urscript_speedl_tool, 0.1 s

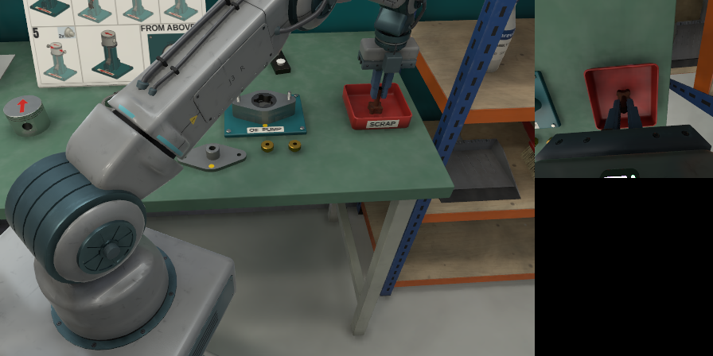R 250 569 802, 0 100 0, 100 0 7, 11. Base. Camera 625, 0 73 69, 100 0 0

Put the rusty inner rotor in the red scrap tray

speedl(in_tool([0.000, 0.000, 0.000, 0.00, 0.00, 0.00]), a=5)
rq_move(174)
set_base([0.000, 0.000, 0.00])
